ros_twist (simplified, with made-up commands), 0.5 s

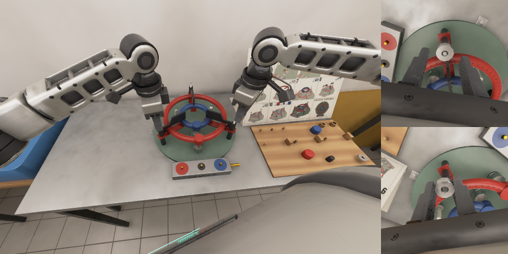R 344 -298 1001, -1 0 -100, -50 87 1, 26. L 426 -44 997, 1 0 -100, 99 -12 1, 45. Base. Head -22 52. Camera 110 -28 1341, 58 -23 -78, -37 -93 0

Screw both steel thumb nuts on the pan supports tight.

right_twist: {linear: {x: 0.014, y: 0.009, z: -0.015}, angular: {x: -0.01, y: -0.02, z: 0.00}}
right_gripper: {position: 0.020}
left_twist: {linear: {x: 0.000, y: 0.000, z: 0.000}, angular: {x: 0.00, y: 0.00, z: 0.00}}
left_gripper: {position: 0.045}
cmd_vel: {linear: {x: 0.000, y: 0.000}, angular: {z: 0.000}}
head: {pan: 0.00, tilt: 0.00}
